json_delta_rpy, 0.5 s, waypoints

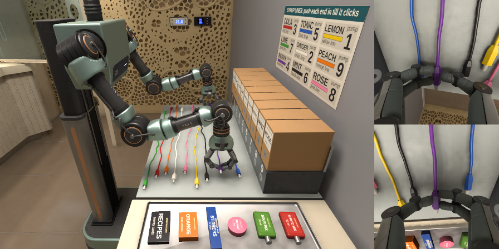R 546 -302 37, 2 -10 -99, 100 -1 2, 9, tips 0 -14 130, 12 11 131, -12 12 130. L 550 318 32, 14 11 -98, -99 1 -14, 9, tips 0 14 129, 12 -12 131, -12 -12 130. Base. Camera 448 -969 592, -3 88 -47, 100 2 -3

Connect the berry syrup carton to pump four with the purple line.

{"right": {"position": {"x": 0.0, "y": -0.4, "z": 8.0}, "rotation": {"roll": 0.0, "pitch": -1.4, "yaw": 0.0}, "grip": 0.00, "thumb": {"thumb_x": 0.0, "thumb_y": 8.5, "thumb_z": -4.6}, "index": {"index_x": 0.0, "index_y": -7.4, "index_z": -4.0}, "middle": {"middle_x": 0.0, "middle_y": -7.9, "middle_z": -4.5}}, "left": {"position": {"x": -0.3, "y": -0.7, "z": 11.8}, "rotation": {"roll": -0.7, "pitch": -0.6, "yaw": 0.0}, "grip": 0.00, "thumb": {"thumb_x": 0.0, "thumb_y": -7.7, "thumb_z": -4.0}, "index": {"index_x": 0.0, "index_y": 7.6, "index_z": -3.8}, "middle": {"middle_x": 0.0, "middle_y": 6.7, "middle_z": -3.0}}, "base": {"forward": 0.0, "left": 0.1, "turn_left": 0.0}}
